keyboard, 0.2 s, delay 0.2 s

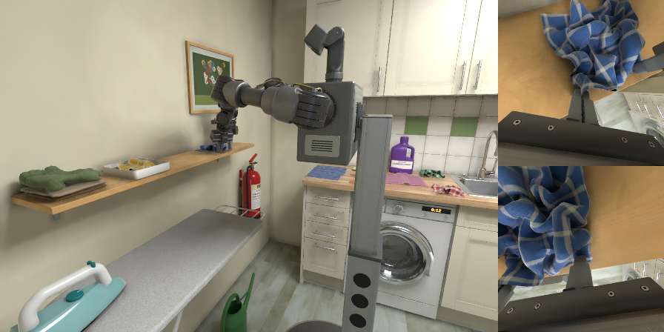R -113 245 1532, -3 100 1, 41 0 91, 0. L -165 245 1413, -22 89 40, 88 0 48, 2. Base. Camera 1451, 0 23 97, 100 1 0

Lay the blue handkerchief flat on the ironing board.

R> d2 r6 s4 z42 L> z4
